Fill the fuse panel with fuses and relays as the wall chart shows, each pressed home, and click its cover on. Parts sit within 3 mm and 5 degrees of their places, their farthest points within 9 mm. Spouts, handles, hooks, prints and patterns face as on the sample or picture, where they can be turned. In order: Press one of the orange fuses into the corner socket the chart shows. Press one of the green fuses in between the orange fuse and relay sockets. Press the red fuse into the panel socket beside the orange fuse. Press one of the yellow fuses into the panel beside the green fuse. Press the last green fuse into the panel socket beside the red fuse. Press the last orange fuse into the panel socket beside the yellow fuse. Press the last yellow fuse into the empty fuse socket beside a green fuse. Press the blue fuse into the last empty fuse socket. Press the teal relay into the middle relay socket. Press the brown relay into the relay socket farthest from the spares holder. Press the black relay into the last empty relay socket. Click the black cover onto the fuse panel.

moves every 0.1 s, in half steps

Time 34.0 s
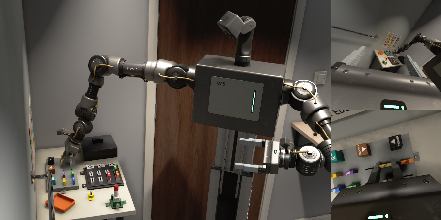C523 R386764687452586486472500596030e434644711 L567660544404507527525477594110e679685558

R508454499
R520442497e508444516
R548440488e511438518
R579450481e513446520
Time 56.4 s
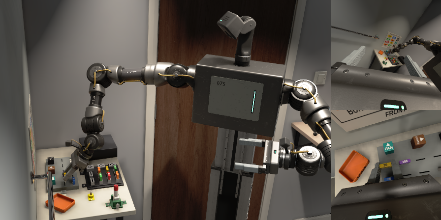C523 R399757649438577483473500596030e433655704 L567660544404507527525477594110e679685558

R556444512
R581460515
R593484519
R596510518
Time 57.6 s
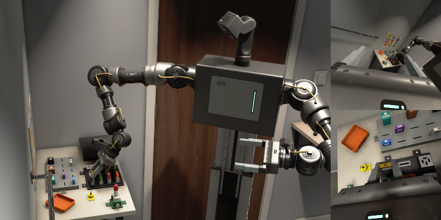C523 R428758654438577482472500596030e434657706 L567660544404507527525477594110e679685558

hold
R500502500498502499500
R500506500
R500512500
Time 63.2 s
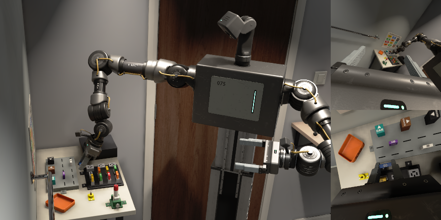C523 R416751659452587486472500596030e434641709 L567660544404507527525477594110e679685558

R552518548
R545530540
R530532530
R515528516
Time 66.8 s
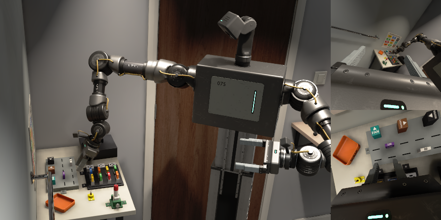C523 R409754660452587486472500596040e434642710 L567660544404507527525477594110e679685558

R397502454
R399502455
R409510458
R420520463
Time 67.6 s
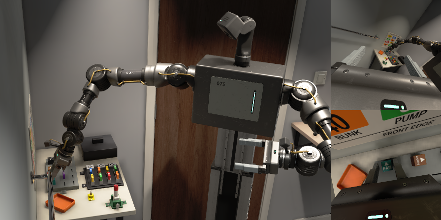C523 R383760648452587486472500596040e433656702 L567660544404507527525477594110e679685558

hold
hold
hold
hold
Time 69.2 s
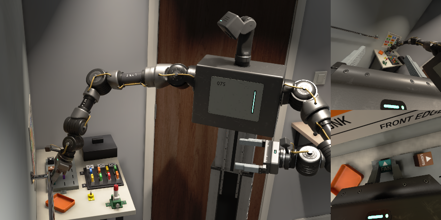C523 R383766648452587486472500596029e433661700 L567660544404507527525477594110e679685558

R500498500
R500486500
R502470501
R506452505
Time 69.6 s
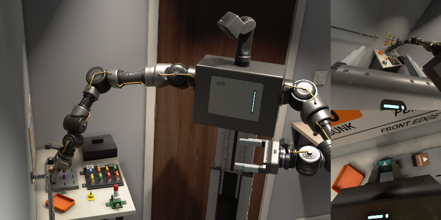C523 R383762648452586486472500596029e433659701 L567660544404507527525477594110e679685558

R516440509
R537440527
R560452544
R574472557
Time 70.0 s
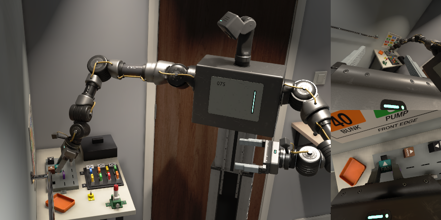C523 R392751655451586486472500596029e433647707 L567660544404507527525477594110e679685558

R579486561
R582498563
R584502562
R584502562e511466523
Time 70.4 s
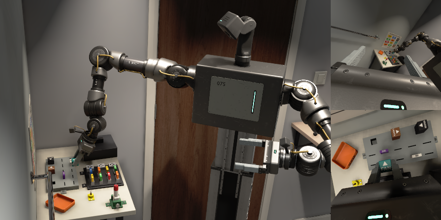C523 R408751667452586486472500596029e435636712 L567660544404507527525477594110e679685558

R582500563
R584504562
R582510563
R579522558
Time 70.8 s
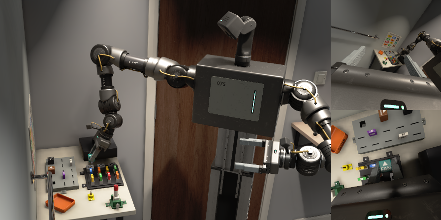C523 R423751678452587486472500596029e436633715 L567660544404507527525477594110e679685558

R568532550
R545534533
R521528518
R508520506
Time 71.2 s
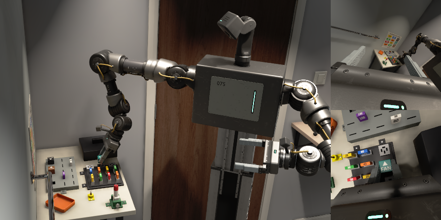C523 R434758686452587486472500596029e435640714 L567660544404507527525477594110e679685558

R502510501
hold
R501500498
hold
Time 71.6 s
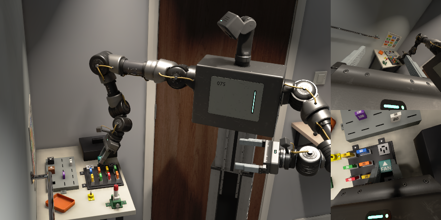C523 R434759686452587486472500596029e435642713 L567660544404507527525477594110e679685558

hold
hold
R500504500
R500508500
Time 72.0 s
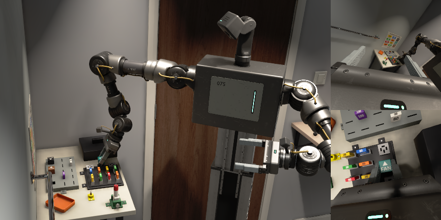C523 R434759686452587486472500596029e435642713 L567660544404507527525477594110e679685558

R500510500
R500512500
R500518500
R500524500
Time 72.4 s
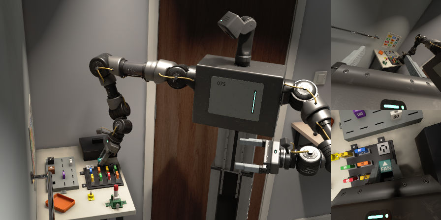C523 R434762686451586486472500596029e435645713 L568660544404507527525477594110e679685558

R498528499
R497528498
R494532498
R494534498
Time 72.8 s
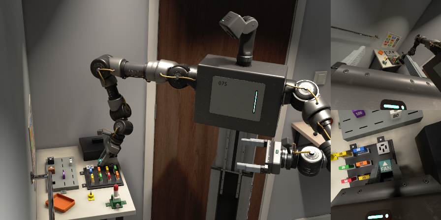C523 R434763686450586486473499596029e435647713 L569660544404507527525478594110e679685558

hold
R494526498
R494528498
R492532497
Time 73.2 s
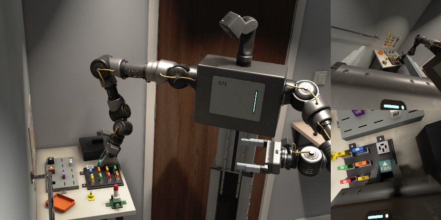C523 R434763686451586486473500596029e435647712 L569660544404507527525478594110e679685558

hold
hold
R492532497500498497500
hold
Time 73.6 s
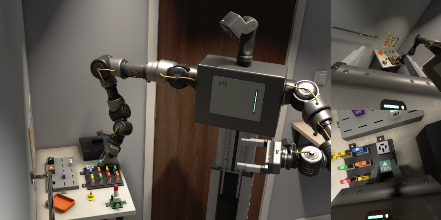C523 R434763686451586486473500596029e435647712 L569660544404506527525478594110e679685558

hold
R497518498
R500506500500498497511
R501502498
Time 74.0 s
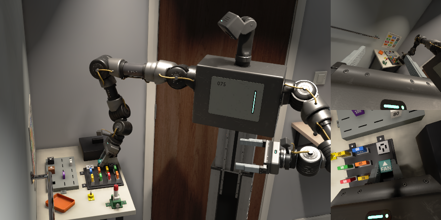C523 R434763686451586486472500596030e435647713 L568660544404507527525477594110e679685558

hold
hold
R504494501
R502486501
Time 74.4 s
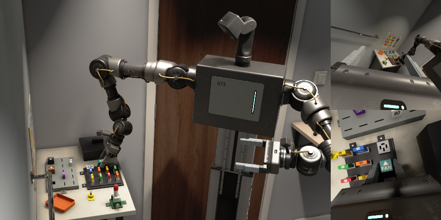C523 R434763686452586486472500596040e435647712 L568660544404507527525477594110e679685558

R497474500
R488462499
R479456495501500498500
R452464484501500496500
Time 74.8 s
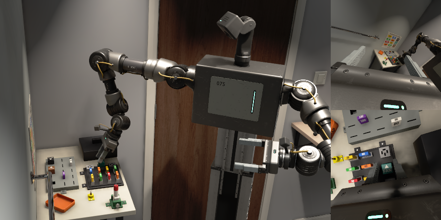C523 R431755685453587486472500596040e436638714 L567660544404507527525477594110e679685558

R423480476502500494500
R400492474502500494500
R391498472503500492500
R387500471503500492500
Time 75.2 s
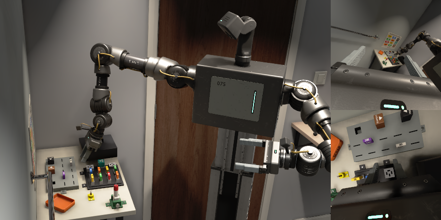C523 R413754680456589487471500596040e436632714 L567660544404507527525477594110e679685558

R390500471503502492500
R391500469503502492500
R395502470503500492500
R400512471502500494500
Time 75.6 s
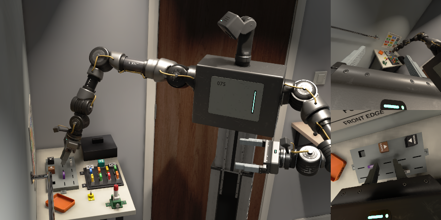C523 R388754673462592489472500596040e435637712 L567660544404507527525477594110e679685558

R412524475502500494500
R440528483
R469524492
R490516497
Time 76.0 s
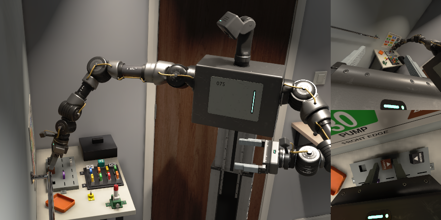C523 R377760670464593490472500596040e433648707 L567660544404507527525477594110e679685558

R498508499
hold
hold
hold
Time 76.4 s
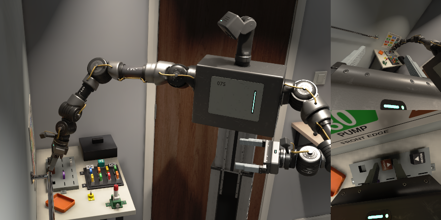C523 R377760670464593490472500596040e433649707 L567660544404507527525477594110e679685558

R499516502
R502532501
R502532501
R500522500
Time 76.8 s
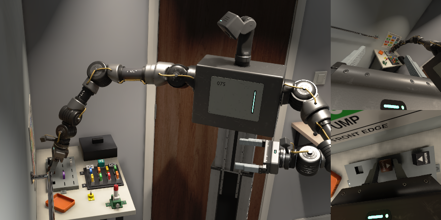C523 R377765670464593490472500596040e433653705 L567660544404507527525477594110e679685558

R500510500
R500504500498500499500
hold
R500498500500500500460
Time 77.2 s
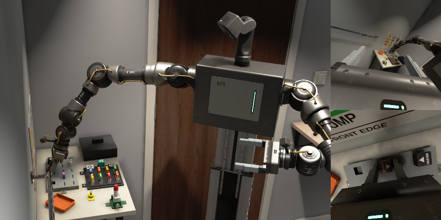C523 R377766670464593489472501596040e433654705 L567660544404507527525477594110e679685558

hold
R501500498
hold
R500498500
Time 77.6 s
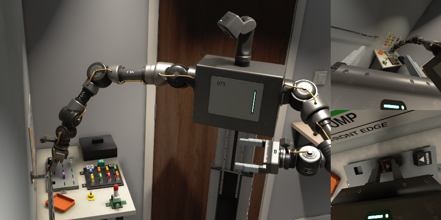C523 R377766670464593489472500596029e433654705 L567660544404507527525477594110e679685558

R500486500
R502472501
R504452501500498500500
R512440504500494500500
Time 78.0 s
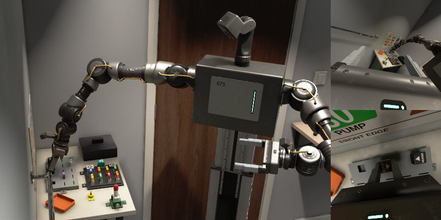C523 R378759670464593489471500596029e433650707 L567660544404507527525477594110e679685558

R528440509500482500500
R545452513500472500500
R555470516500464500500e513444532
R561486518501460498500e512454524
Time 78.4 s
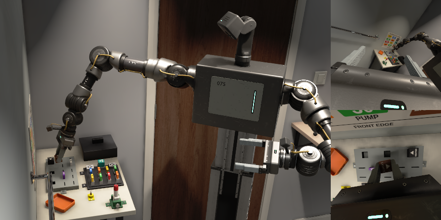C523 R385751673466593484455499590029e435637712 L567660544404507527525477594110e679685558

R563498516500460497500e510466517
R564502518500460500500
R564500515500460500500
R564498518500460500500
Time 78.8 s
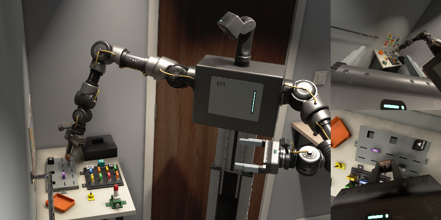C523 R398751676472593475432499573029e437630715 L567660544404507527525477594110e679685558

R564500518498460499500
R563500519498460499500
R563500516500460500500
R563500516500460500500
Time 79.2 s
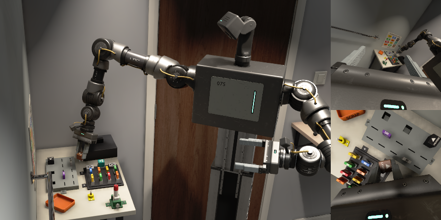C523 R413751680481593467412499548029e438626716 L567660544404507527525477594110e679685558

R564500518501458498500
R564500518501460498500
R563500516500460500500
R564500518498460499500
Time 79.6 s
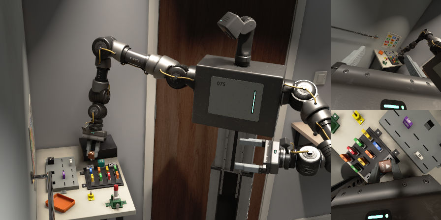C523 R424751683490593464403499525029e438624716 L567660544404507527525477594110e679685558

R563500516498460499500
R564502518500460500500
R564504518500460500500
R563510516500460500500
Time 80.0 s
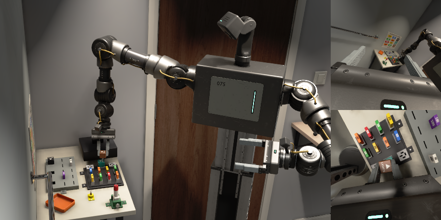C523 R437751687501593463400499496029e438624716 L567660544404507527525477594110e679685558

R558520516500462500500
R551530515501468498500
R534534511501478498500
R516530505500488500500
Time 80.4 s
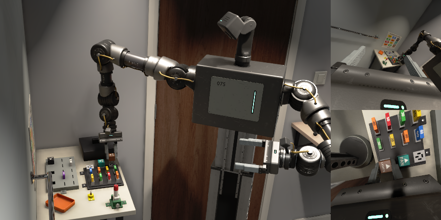C523 R448757689510593464404500473029e437629715 L567660544404507527525477594110e679685558

R506520502
hold
R500502500
R500500500
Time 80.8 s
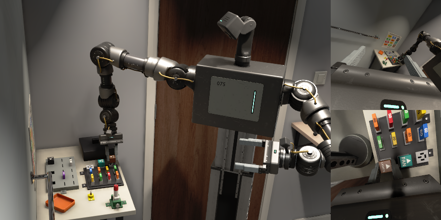C523 R448759689510593464404500472029e436632714 L567660544404507527525477594110e679685558

hold
hold
R500502500
R501506498
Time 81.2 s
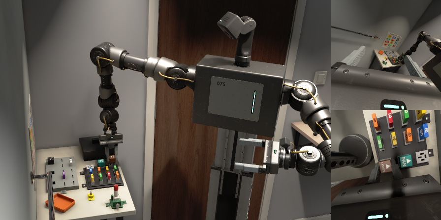C523 R448759689510593464404500472029e436632714 L567660544404507527525477594110e679685558

R503510500
R500514500
R500518500
R500524500
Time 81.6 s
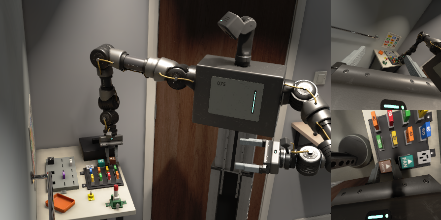C523 R448762689510593464404500472029e436634714 L568660544404507527525477594110e679685558

R501528498
R500528497501500498500
R501532496
R501532496
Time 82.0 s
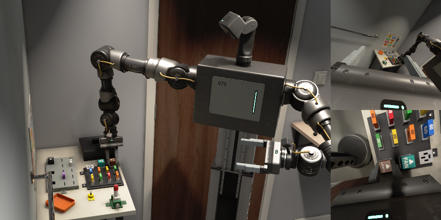C523 R448763689510593464404500472029e436636714 L568660544404507527525477594110e679685558

R494504501500500500500
hold
hold
hold
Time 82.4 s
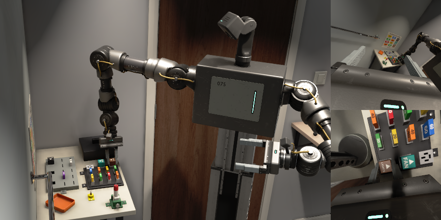C523 R448763689511593464404500472029e436636714 L568660544404507527525477594110e679685558

hold
R496504499499500502511
hold
hold
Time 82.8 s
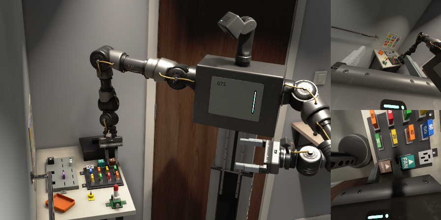C523 R448764689510593464404500472038e436636714 L567660544404507527525477594110e679685558

hold
hold
R500490500
R502476501
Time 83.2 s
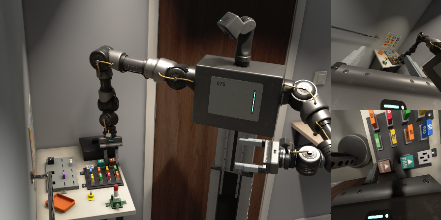C523 R448763689510593464404500472040e436636714 L567660544404507527525477594110e679685558

R497462500500502500500
R492454501500506500500
R474462501500514500500 L500502500
R456476502499526502500
